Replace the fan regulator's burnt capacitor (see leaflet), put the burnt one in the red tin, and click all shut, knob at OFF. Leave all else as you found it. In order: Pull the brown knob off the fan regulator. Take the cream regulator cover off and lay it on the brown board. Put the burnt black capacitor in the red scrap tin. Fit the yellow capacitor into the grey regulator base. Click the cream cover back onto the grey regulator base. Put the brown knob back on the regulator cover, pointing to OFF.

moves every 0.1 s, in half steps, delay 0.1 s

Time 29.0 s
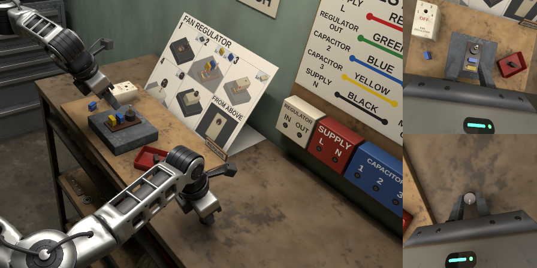C537 R523673399532593520554500416027e455631337 L457645471540586531562500421040e383607502

L496488603495500507540
L495498606495500507540
L493510606495498507528
L494520604493498508500
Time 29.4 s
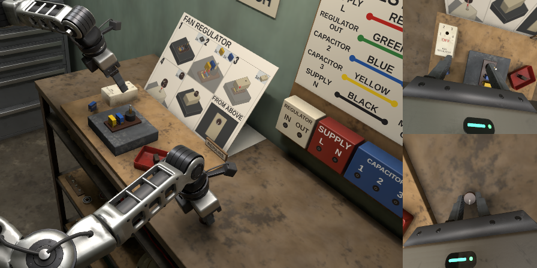C537 R523673399532592520554500416027e455631337 L456643493535590527562500421080e375606509

L495530597495500507500
L495538583495500507500
L495540561496500506500
L497536533497500504500
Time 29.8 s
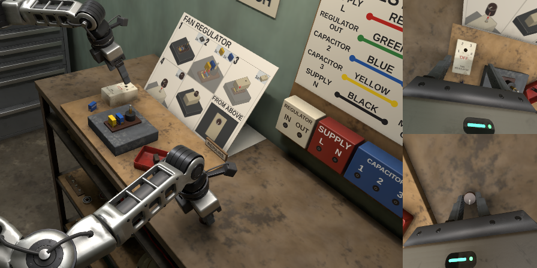C537 R523673399532593520554500416027e455631337 L455650512529593523562500422082e369610514

L500524513499500503500
hold
L500502500
hold
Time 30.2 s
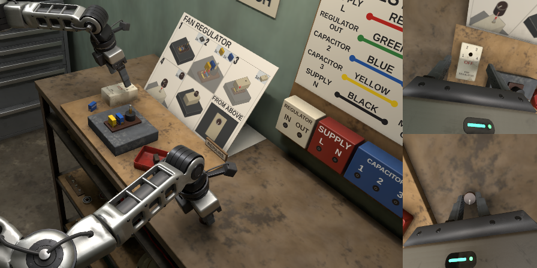C537 R523673399532593520554500416027e455631337 L455654515528593522562500421082e369612514

hold
L500508500
L499516498
L499530498
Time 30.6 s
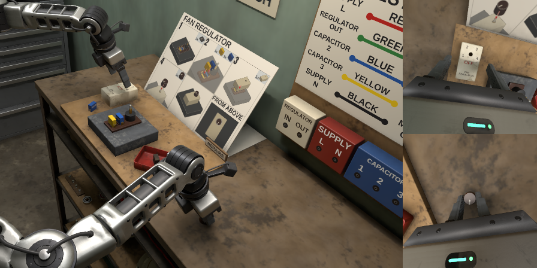C537 R523673399532593520554500416027e455631337 L455655515528593522562500422082e369612514

L500540500
L500552500
L500552500
L500542500
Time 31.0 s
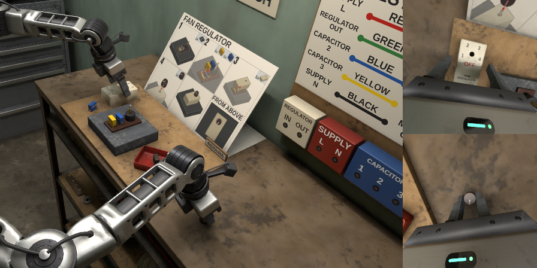C537 R523673400532593520554500416027e455631337 L455664515528593522562500422082e369616514

L500528500
hold
L500504500
hold
